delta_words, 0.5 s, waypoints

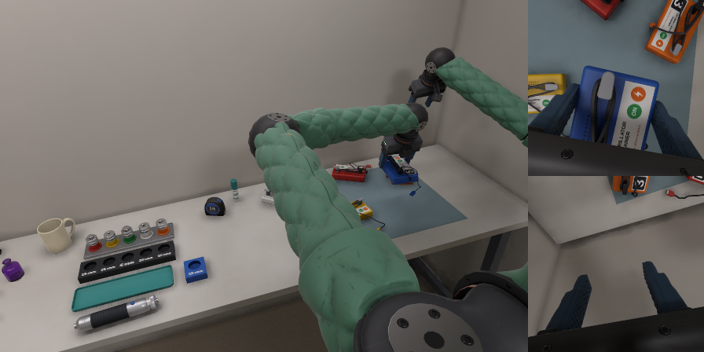R 528 558 1279, -3 89 46, -98 6 -17, 60. L 387 669 1069, -4 94 35, 99 0 12, 79. Camera 845, -4 54 84, 100 8 0

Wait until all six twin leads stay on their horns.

R up 1 tipaway 0 L right 77 down 22 away 25 cw 3 close 11
